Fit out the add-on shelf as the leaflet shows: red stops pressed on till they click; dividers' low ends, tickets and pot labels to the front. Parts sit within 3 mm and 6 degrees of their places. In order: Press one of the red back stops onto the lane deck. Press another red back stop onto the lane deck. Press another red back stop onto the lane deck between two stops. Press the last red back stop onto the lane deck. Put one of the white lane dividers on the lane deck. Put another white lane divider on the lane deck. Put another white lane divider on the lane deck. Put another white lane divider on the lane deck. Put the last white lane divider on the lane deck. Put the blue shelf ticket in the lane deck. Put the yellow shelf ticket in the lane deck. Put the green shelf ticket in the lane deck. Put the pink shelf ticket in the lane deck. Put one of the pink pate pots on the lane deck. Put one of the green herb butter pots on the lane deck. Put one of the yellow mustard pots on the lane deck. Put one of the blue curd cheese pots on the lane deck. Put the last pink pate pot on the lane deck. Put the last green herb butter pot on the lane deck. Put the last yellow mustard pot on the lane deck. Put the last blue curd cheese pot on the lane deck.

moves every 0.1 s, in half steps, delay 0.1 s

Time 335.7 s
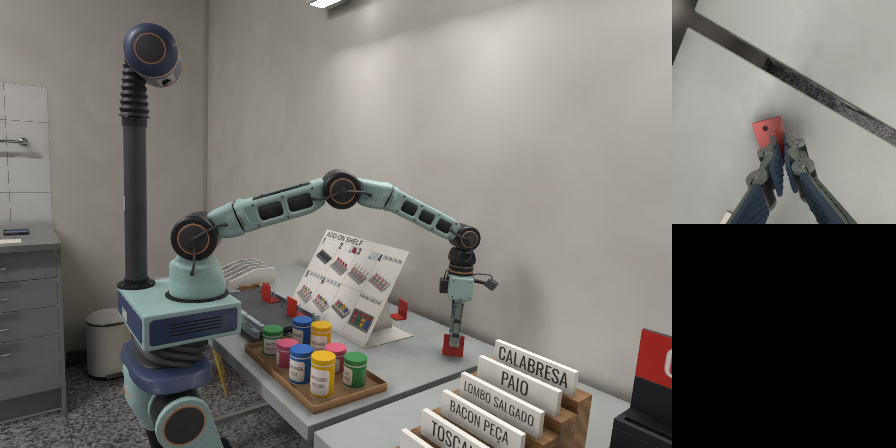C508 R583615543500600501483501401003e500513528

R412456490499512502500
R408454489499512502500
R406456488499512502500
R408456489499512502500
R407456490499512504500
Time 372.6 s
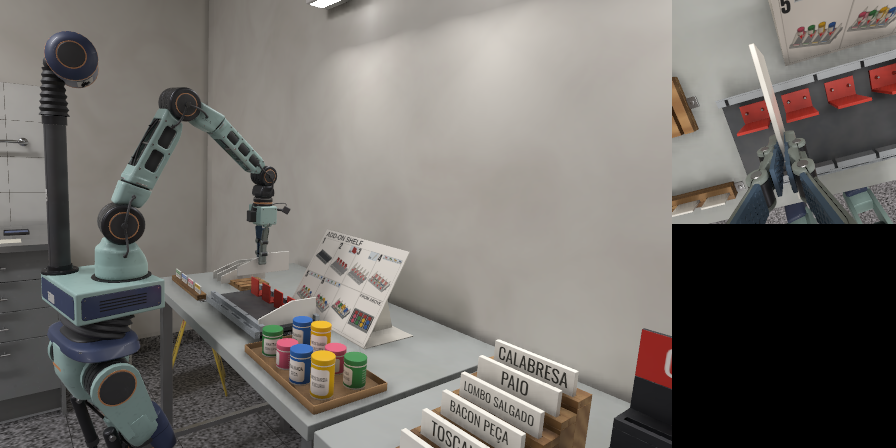C508 R441587620499600501558501418003e388468570

R536496404
R537500407
R535510410
R531528423e521506477
R523544442
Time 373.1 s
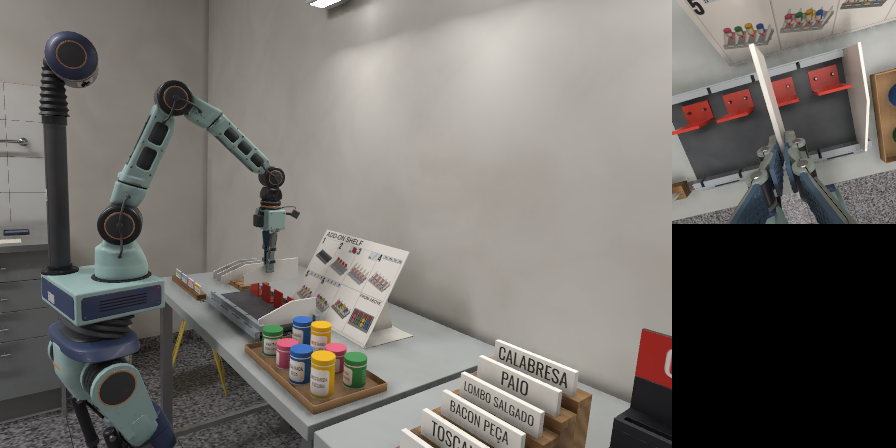C508 R451588595499600500558501419003e390467562

R515556463
R508560480
R503552490
R499536497
R500516500
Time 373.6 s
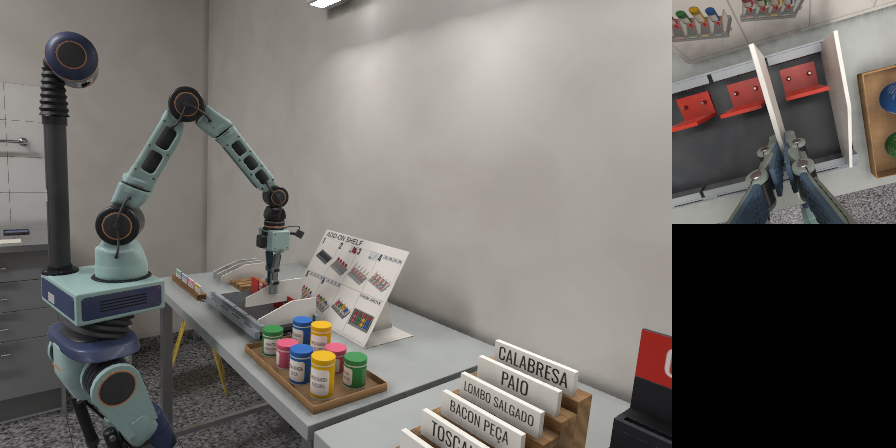C508 R454603587499600500558500419003e398471562

R500506500
hold
hold
R499506502
R499514502498500499500
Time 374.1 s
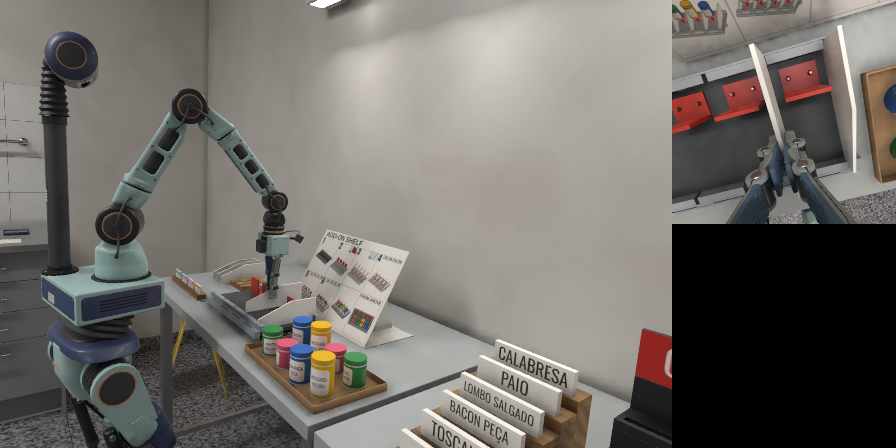C508 R454604587500600500558500419003e399472563

R500520500
R500522500
R500520500
R500516500
R500510500
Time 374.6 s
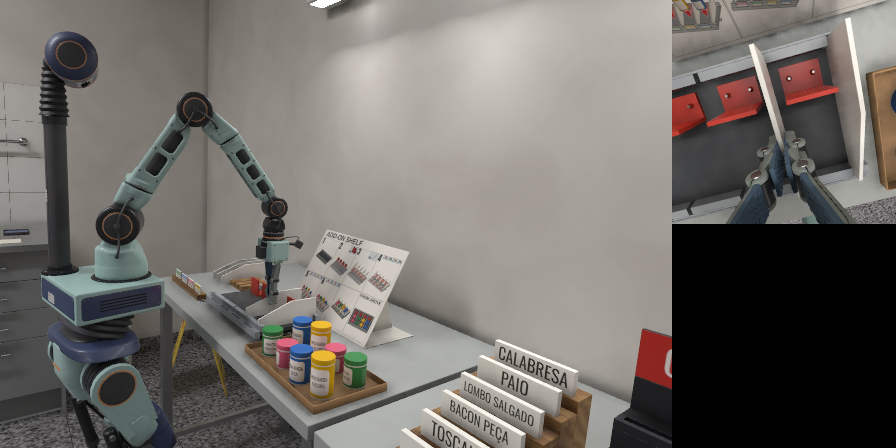C508 R454610588500600499558499419003e403474564

hold
hold
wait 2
R500500500500500500512
hold
hold
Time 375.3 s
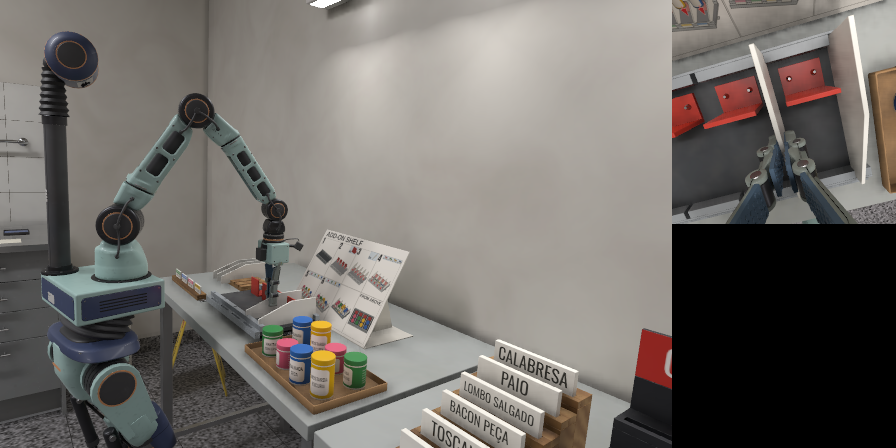C508 R454611588500600499558499419013e403474564

hold
R500492500
R500478500
R498456504
R495428509
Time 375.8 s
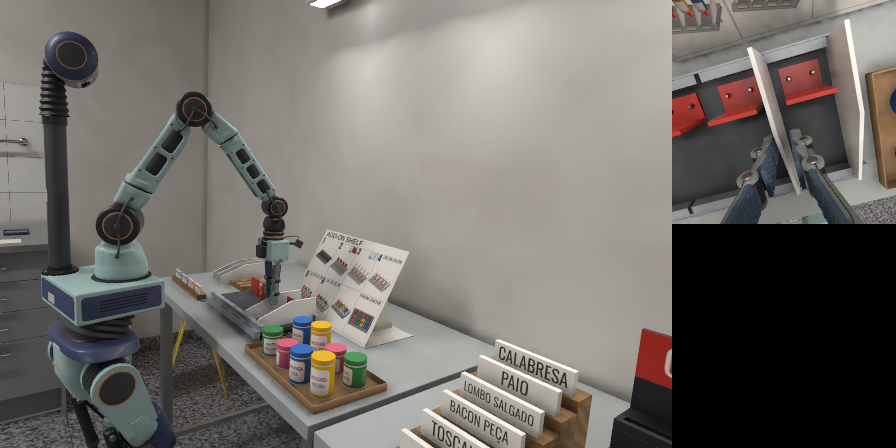C508 R454606588500600499558499419018e399472563

R487424529
R475442561
R465470585499500502518
R462494595
R461508597
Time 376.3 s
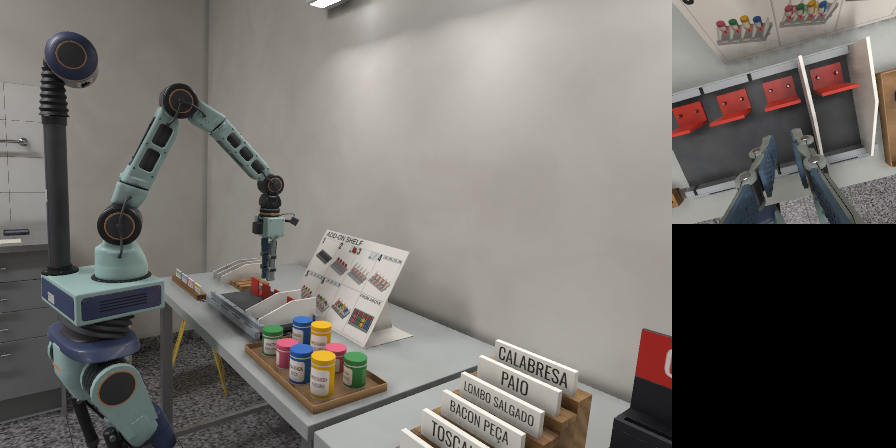C508 R447593605500600499558499419031e391469567

R458512598
R458510598
R458510598
R460508599
R459510596
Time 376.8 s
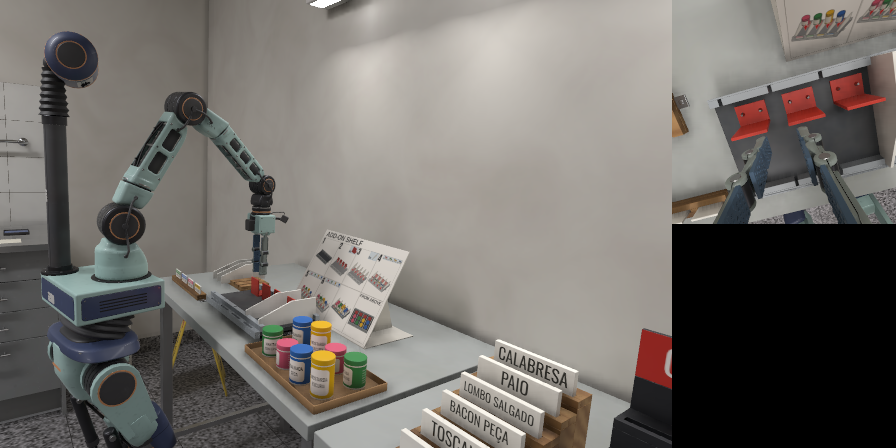C508 R435596632499600498558499419036e392473579

R460510594
R459510596
R458510600504500500500
R459510596
R460508594
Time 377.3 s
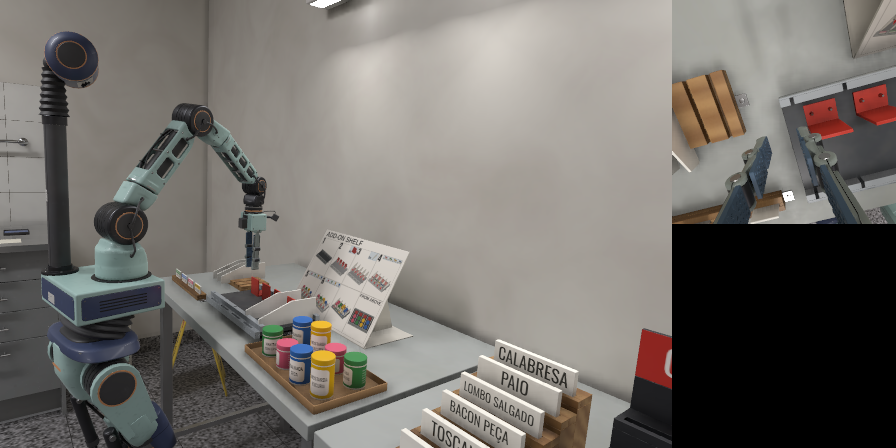C508 R424599658499600499558500419036e392480594

R461510597
R458510598
R460510594e498546555
R461508593
R465510590
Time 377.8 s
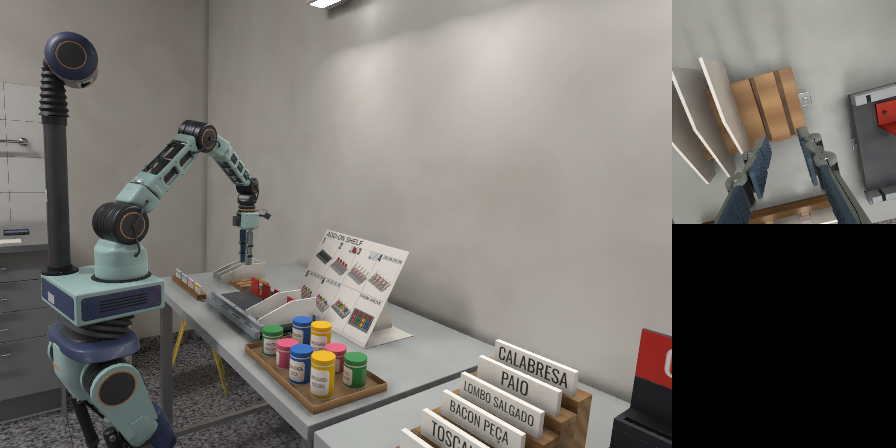C508 R413601685499600499558499419036e391492610

R469508574
R479506550
R491502527
hold
hold
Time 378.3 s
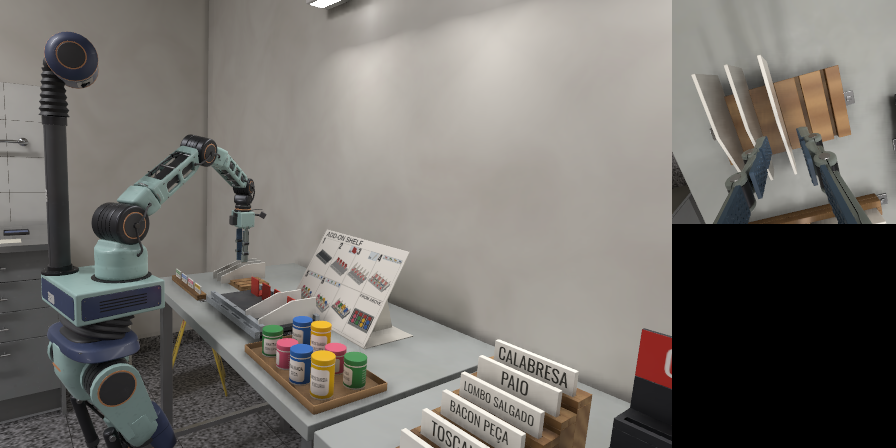C508 R408602697500600499558500419036e389500618

hold
hold
R500514500500500500482
R499528502
R499546502
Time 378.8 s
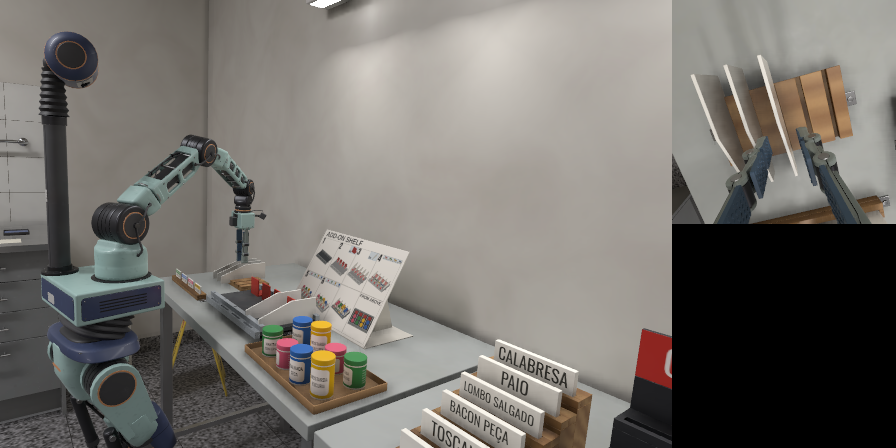C508 R408605697499600500558500419026e389501619

R500554500500502500500
R498548499
R497534501
R500518500
hold
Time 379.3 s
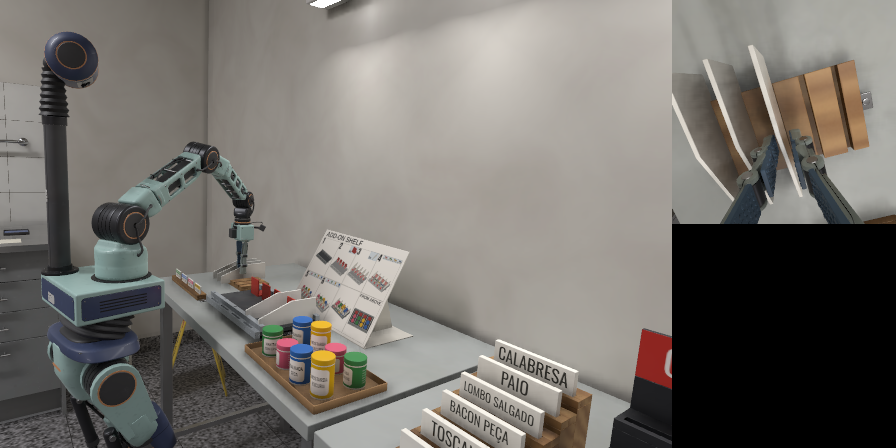C508 R408616697500600499558500418018e390506622

hold
R500498500499500502482
hold
R500500500500500500500
hold
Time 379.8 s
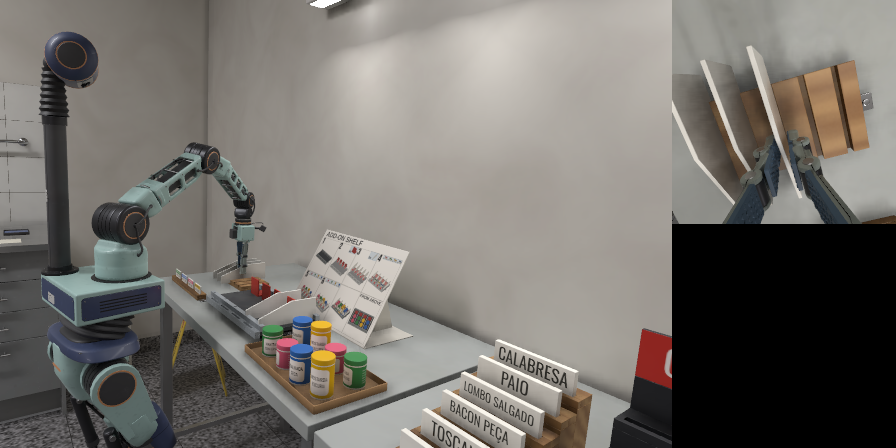C508 R408616697499600499558500418004e390506622

hold
hold
hold
hold
R500486500
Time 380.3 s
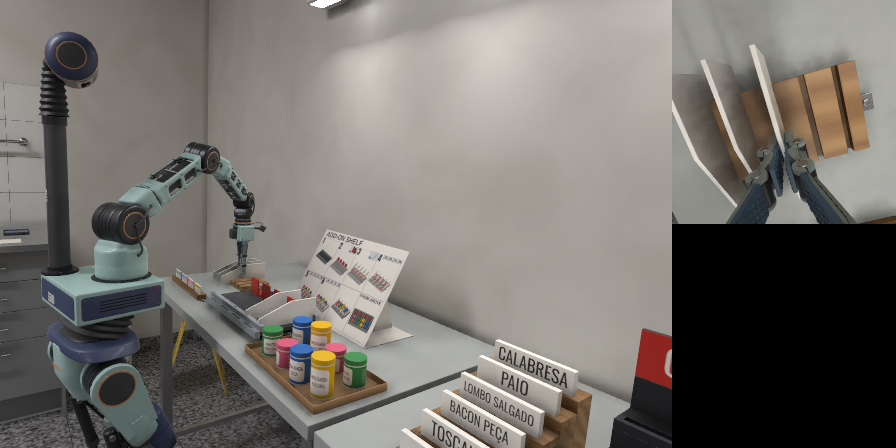C508 R408616697499600499558500418003e390506622

R500468500
R504440493
R507422481
R516422456
R523436433
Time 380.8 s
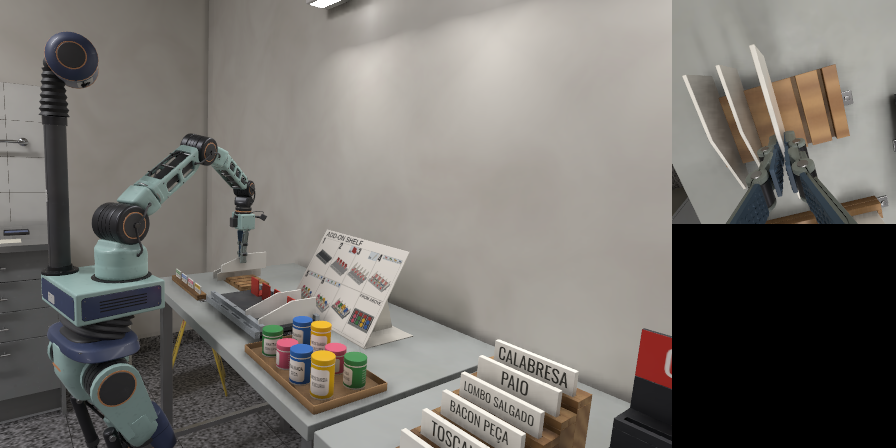C508 R409600692499600500558500418003e389496615

R532456415
R535476406
R535486401
R534488403
R534488403
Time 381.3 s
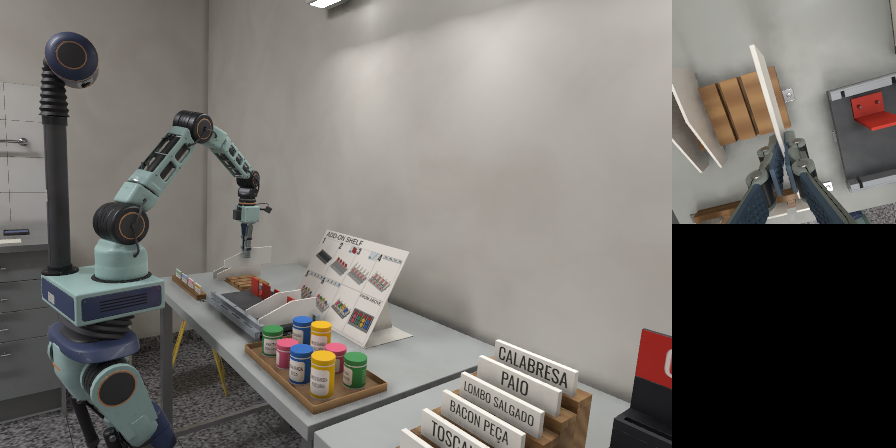C508 R419593667499600500558501418003e390480596

R536488404
R536486404
R534488403
R535488401498498499500
R534488403
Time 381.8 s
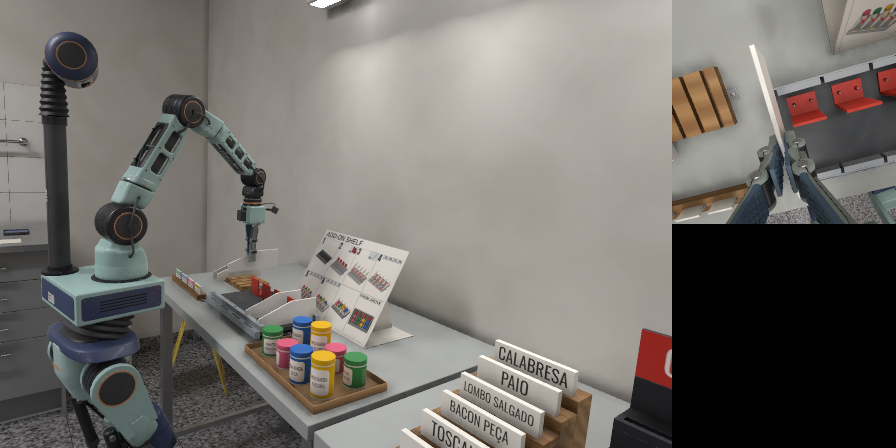C508 R428590640499600500558501418003e388471580

R534488403
R534488403
R536494404
R533504411
R527524426
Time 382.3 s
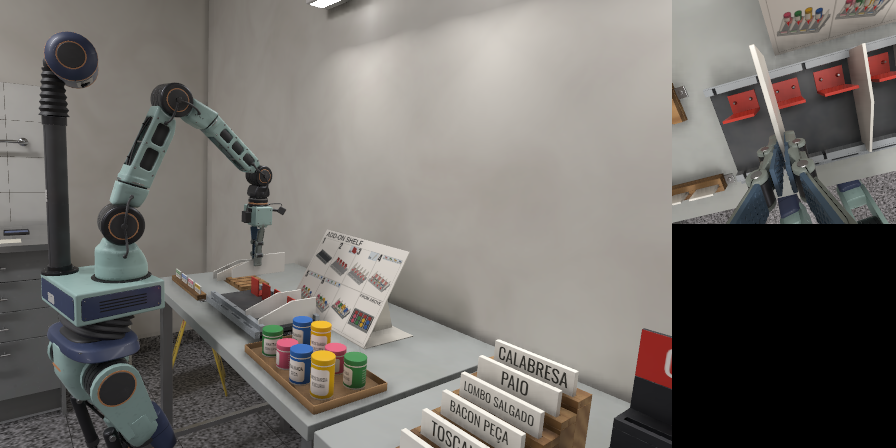C508 R438588614499600500558501419003e385467568

R521542441
R516556461
R509558478
R503550490
R501534498
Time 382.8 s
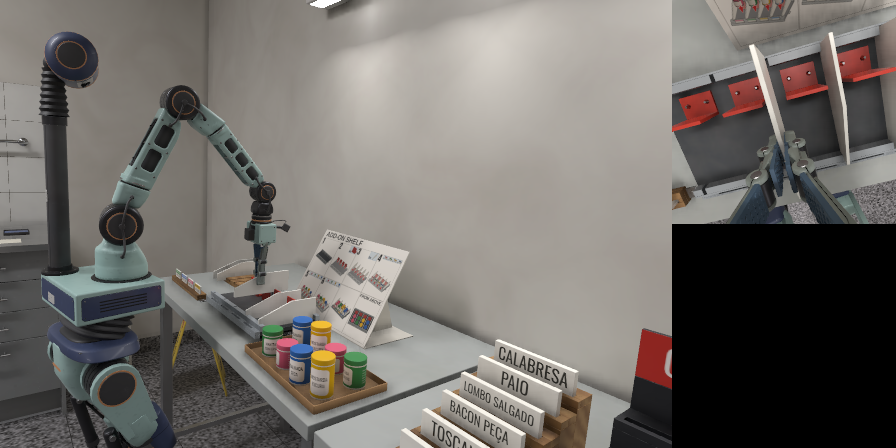C508 R442602604499600499558500419003e392470569

R499518502
hold
hold
hold
R500506500
R500516500e515506501
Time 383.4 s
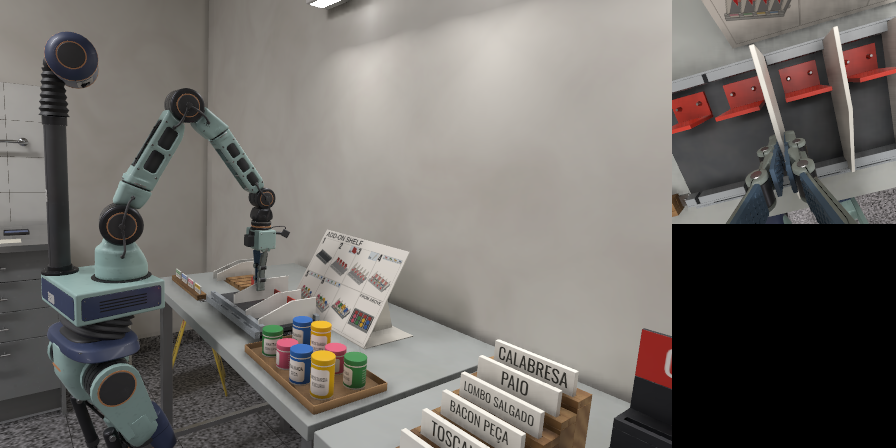C508 R442604605499600500558500419003e393471570

R500522500
R500522500
R500520500
R500516500
R500510500
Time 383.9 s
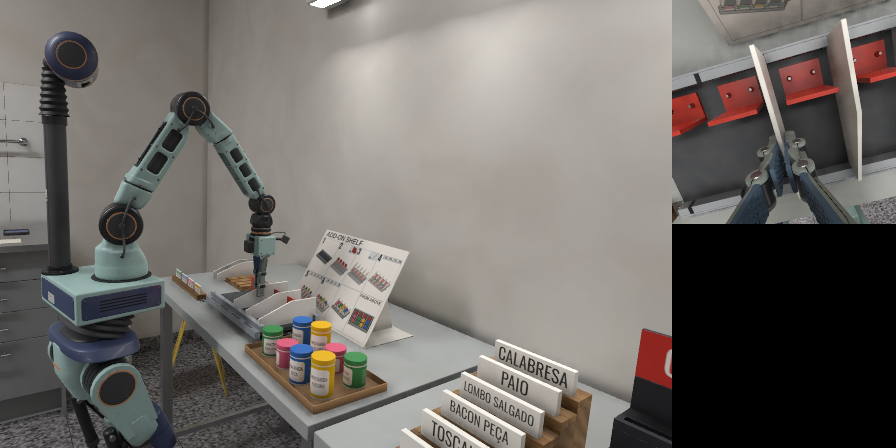C508 R442610605499600499558500419003e397473572

hold
hold
R500500500500500500512
hold
hold
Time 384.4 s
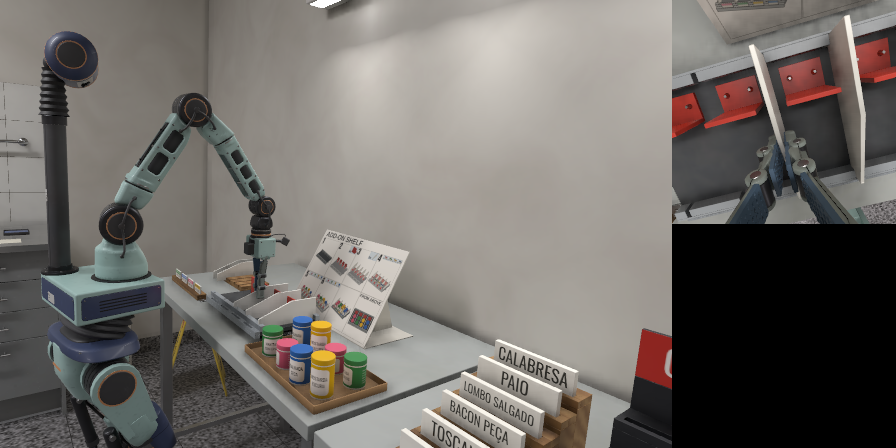C508 R442611605499600499558500419014e398473572

hold
R500492500
R501478498
R501454503
R497428510
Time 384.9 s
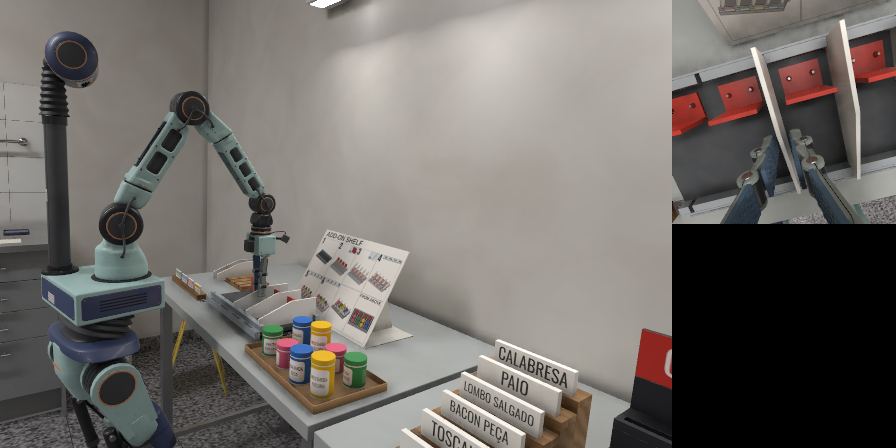C508 R442605605499600499558500419018e394471570

R486426531
R474444563
R466472588498500499518
R463496598
R463510598
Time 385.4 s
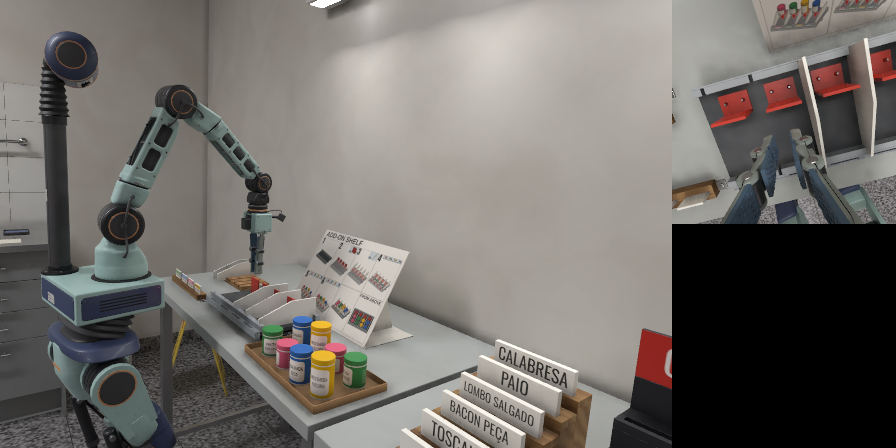C508 R435593622500600499558499419025e388469573

R462512600
R460512599502500501500
R460510599
R463510598
R463512598
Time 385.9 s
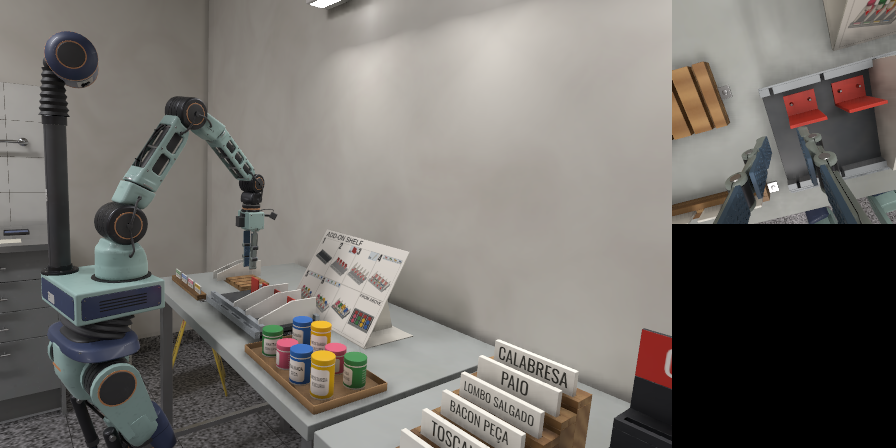C508 R424596650500600498558499419036e390475588

R461512597
R461510597
R461510597
R463512598
R463512598
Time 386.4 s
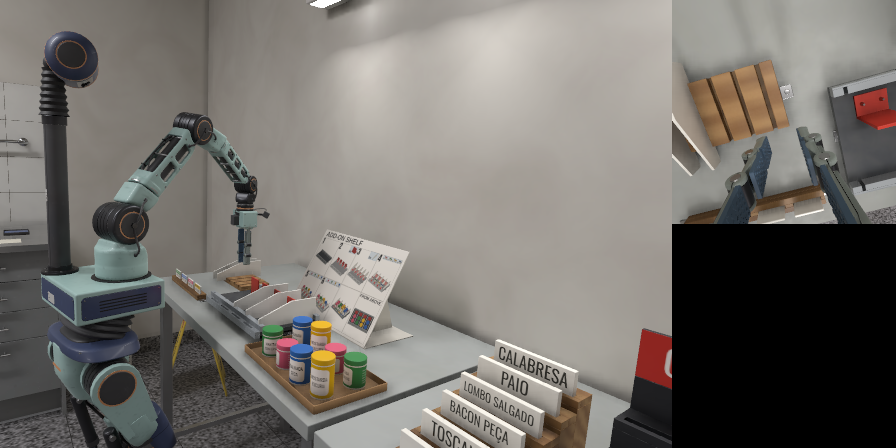C508 R413599677500600498558499419036e389487606

R463510598
R462510595504500502500
R465512590
R470508575
R480506552
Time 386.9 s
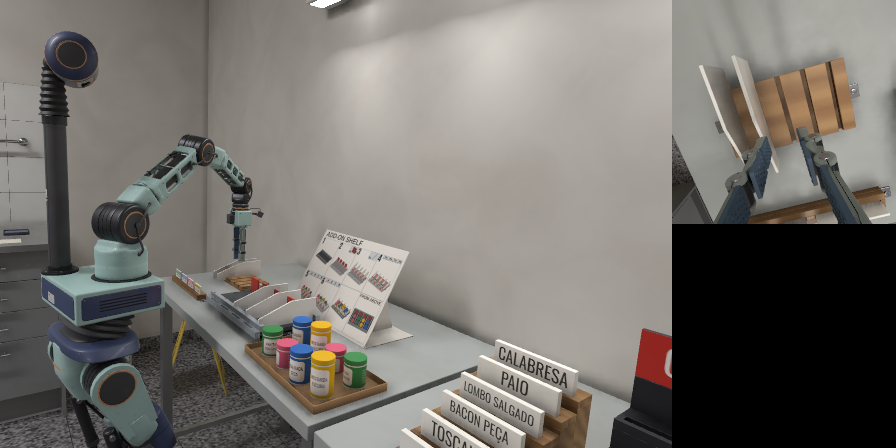C508 R403602702499600498558500419036e386503622

R490502528
R499500511
R501500503
hold
hold
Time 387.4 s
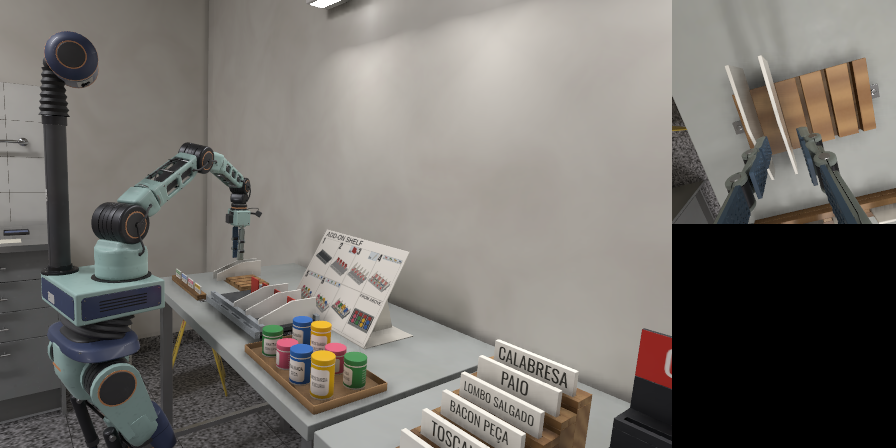C508 R402602705499600499558500419036e385506624

R500512500500500500482
R500528500
R500546500
R500552500501502498500e510520507
R500548500e508518506
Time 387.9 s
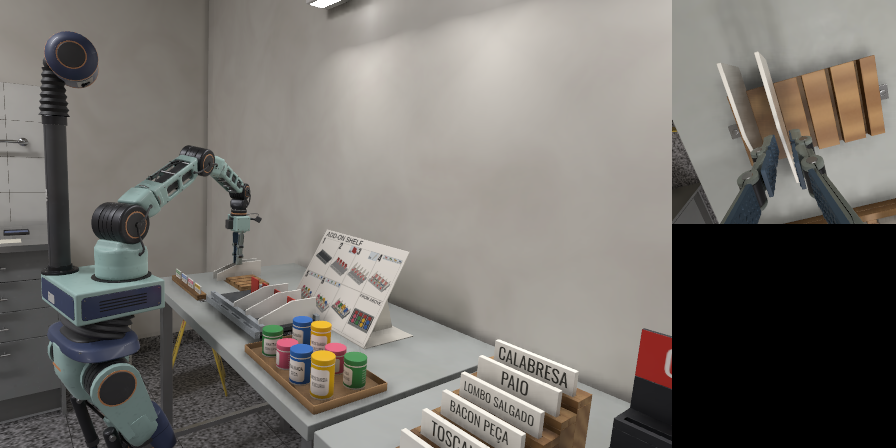C508 R401611706499600499558500418018e386510626

R500536500
R498518499
R500506500
hold
R500500500500500500482
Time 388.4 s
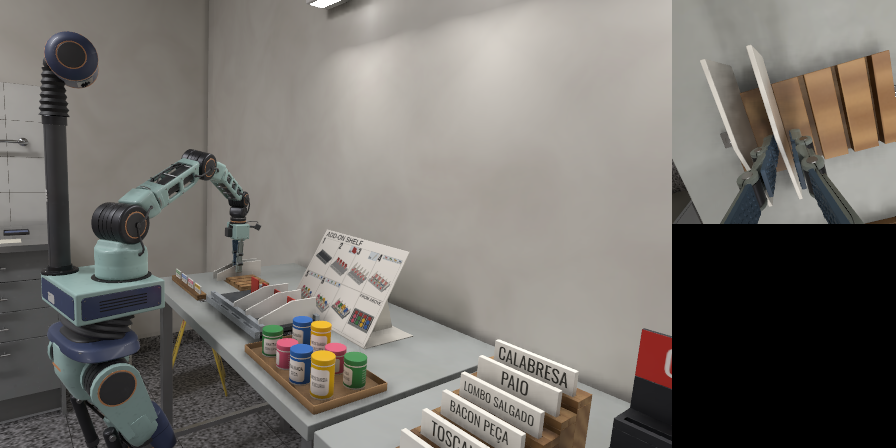C508 R402616706500600500557500418018e386512627

hold
hold
hold
hold
hold
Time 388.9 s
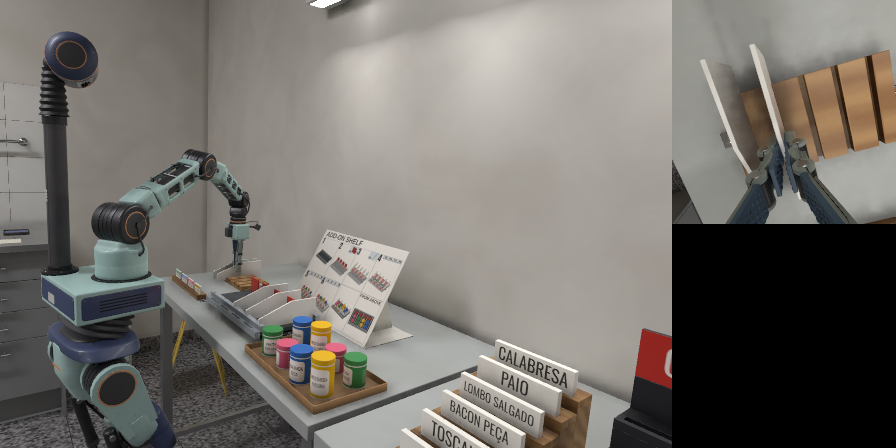C508 R401616705500600500557500418004e386512627

hold
hold
R500484500
R501466498
R504442488
R508428475
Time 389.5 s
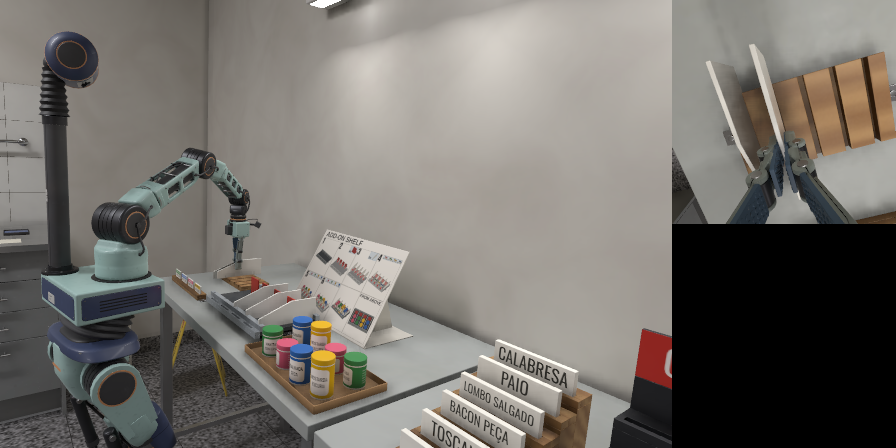C508 R402611705500600500557500418003e386508624

R518430448
R523450424
R529466409
R531478406
R531484406
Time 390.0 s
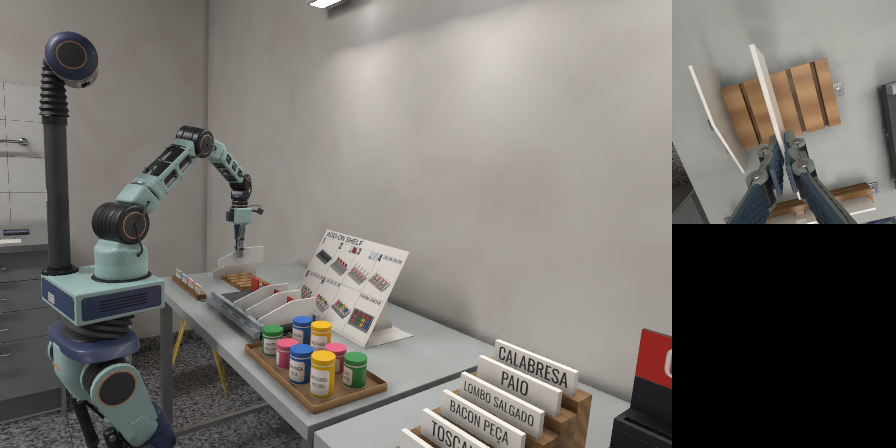C508 R408597687500600501557501418003e387488608

R533482402
R531482401
R531482401497498501500
R532482404
R532482404
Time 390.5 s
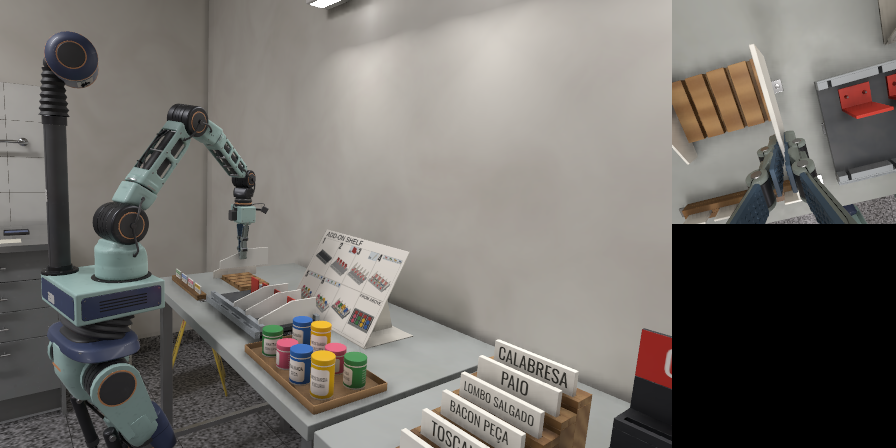C508 R416592660499600500558501419003e387475590

R532482404
R532484404
R531490406
R528498411
R524518423
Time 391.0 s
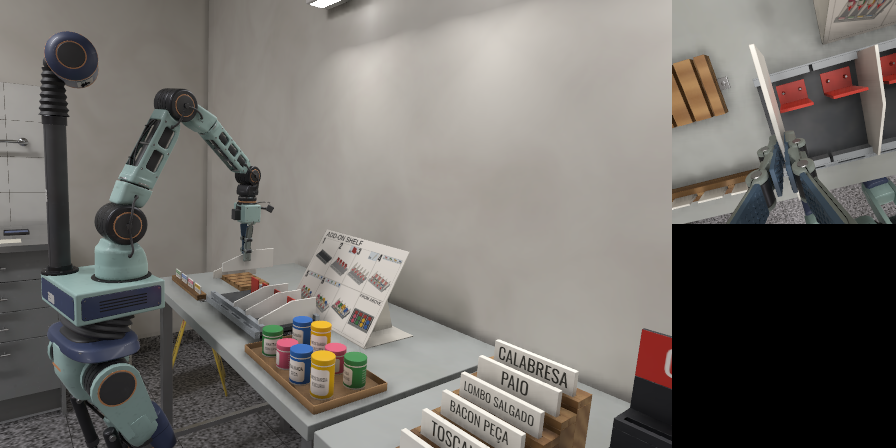C508 R425589634499600500558501419003e383468574

R521538439
R514554460
R508558480
R505550491
R499534497
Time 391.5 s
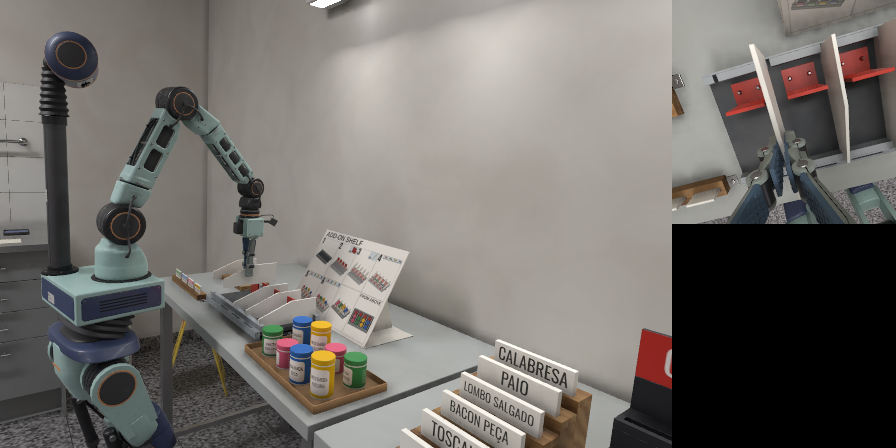C508 R429601622499600499558500418003e389470576

R498518499
hold
hold
hold
R501508503
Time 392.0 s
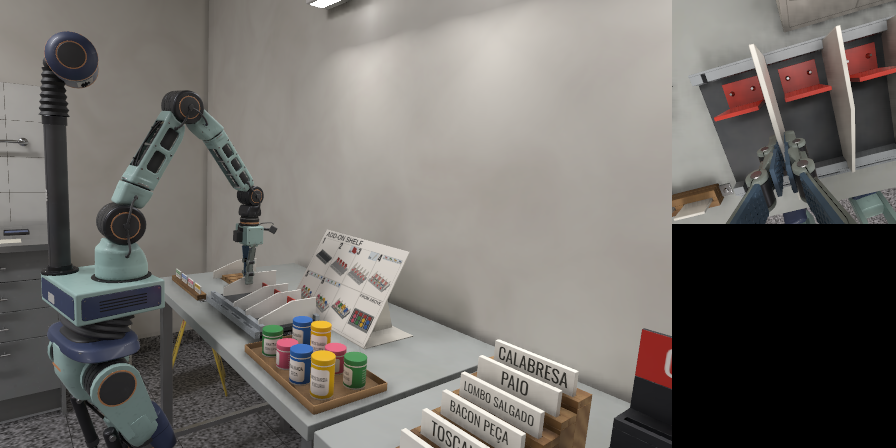C508 R429604621499600499558500418003e390471577

R501516503498498499500
R501520503
R500522500
R500520500
R500518500
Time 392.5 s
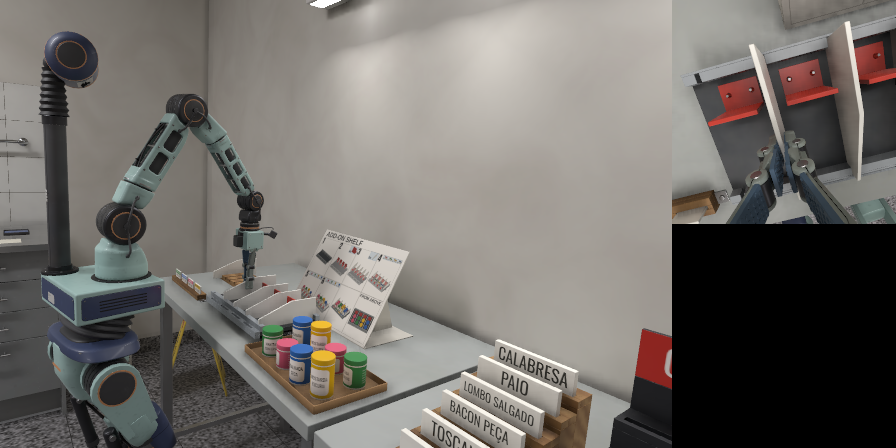C508 R429610622499600499559499419003e393473580

hold
hold
hold
R500500500500500500512
hold
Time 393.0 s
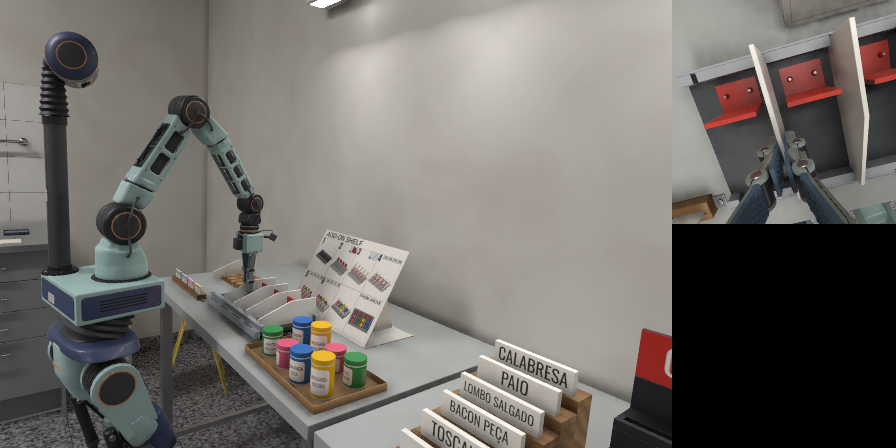C508 R429611622500600499559499419004e393473580

hold
hold
R500498500
R500486500
R499468502
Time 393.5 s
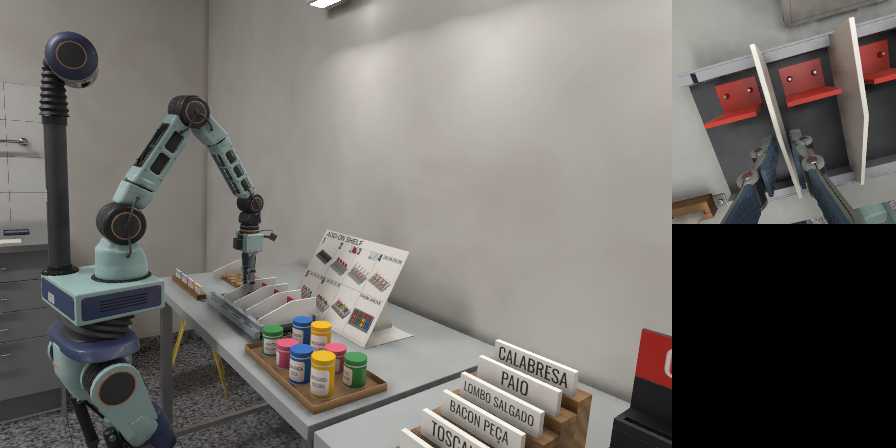C508 R429609622500600499559499419018e392473580

R496440507
R493420519
R483432550
R472460580500500500518
R466490597
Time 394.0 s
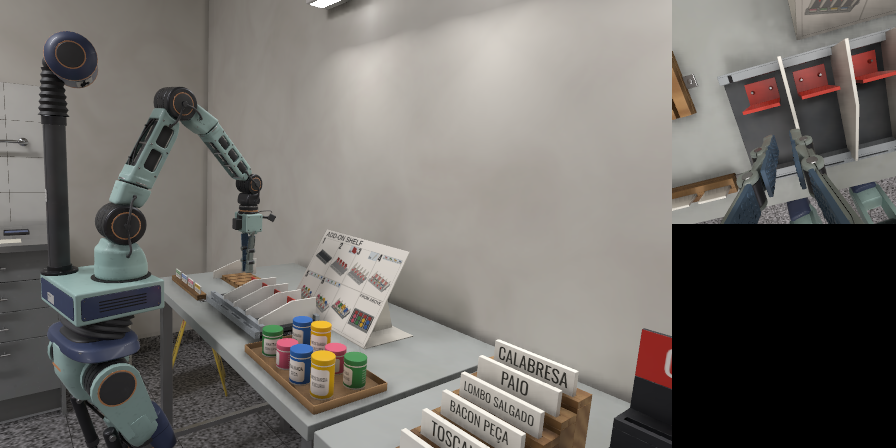C508 R425594632500600499559499419020e385469577

R464506601
R463512602e517528554
R463512602
R465512599502502501500
R463512598
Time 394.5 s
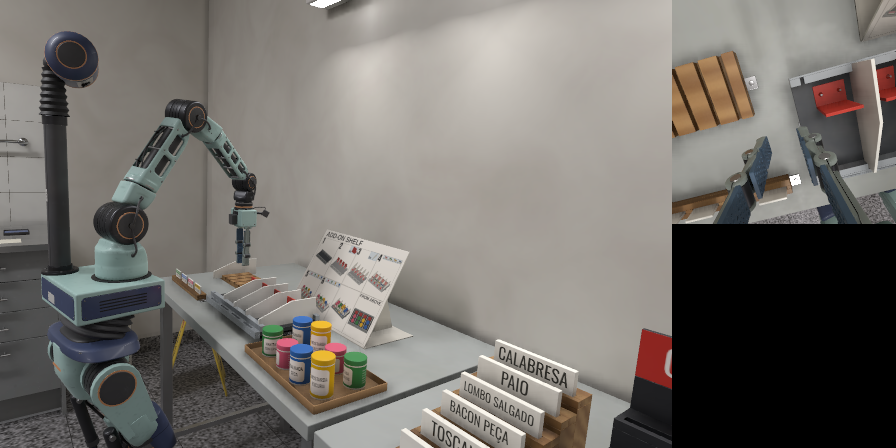C508 R415596660500600498558499419036e388477593

R464512601
R463512602
R464512601
R465512599
R464512601
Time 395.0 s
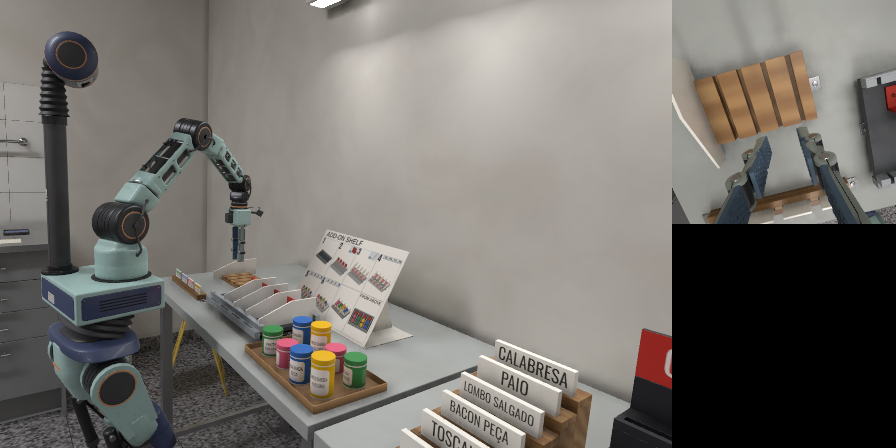C508 R405599687500600498558499419036e387491612

R465514599
R467512595
R467510589
R477508567
R488504541504500500500
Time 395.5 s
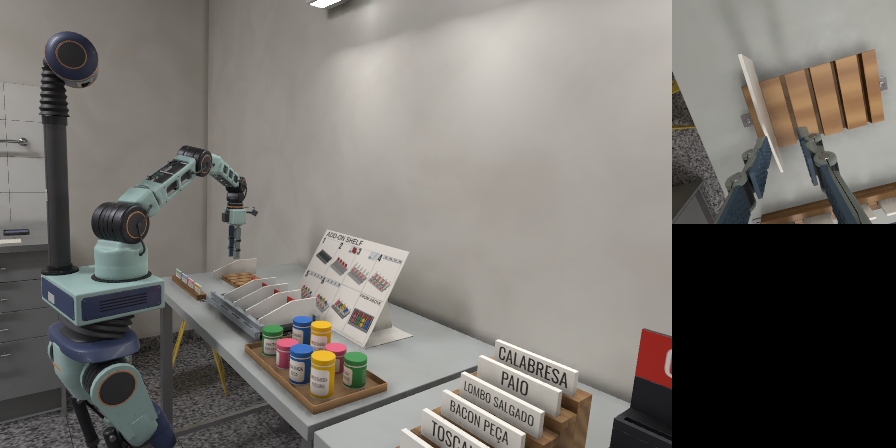C508 R396602711500600498558498419036e382512628

R496500521
R499500506502500501500
hold
hold
hold
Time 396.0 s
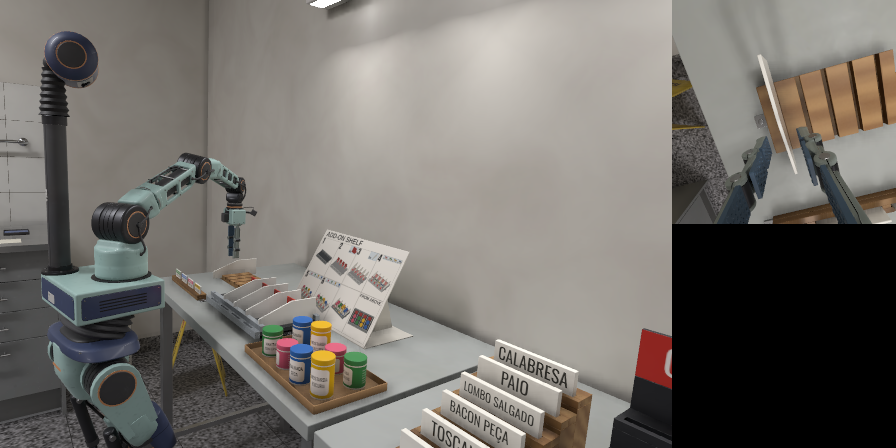C508 R395602714499600499558500419036e381515630

hold
R499512502500500500482
R499528502
R502546501
R500554500
